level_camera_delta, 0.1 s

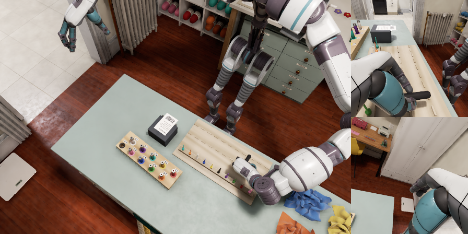R -311 656 692, 1 100 0, -83 1 -56, 119, tips 21 -13 152, 30 130 154, 6 130 155. L 356 1163 391, 33 83 44, 85 -5 -53, 3, tips 21 -41 153, 24 -74 154, 9 -54 84. Base. Camera 1242, 1 87 49, 100 -1 0

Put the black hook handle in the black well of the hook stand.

R499500500500500500500t500500500m500500500 L447470504491494501497t501496499i500503499m500500499 B500500500
